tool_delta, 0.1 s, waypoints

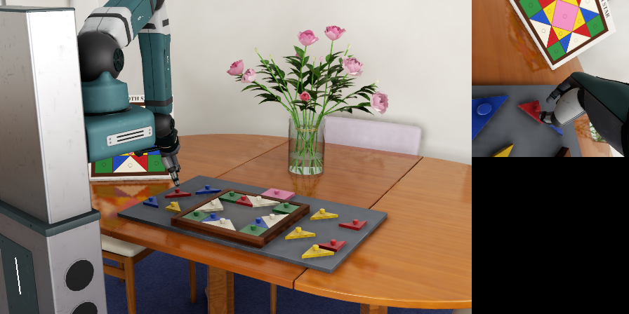R -188 575 1681, 25 97 2, -11 1 99, 13, tips 15 28 124, 15 66 125, 7 44 74. Base. Camera 1338, 0 29 96, 100 1 0

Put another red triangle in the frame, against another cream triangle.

R502501501500500500501t500499500i500500500m500500500 B501500500
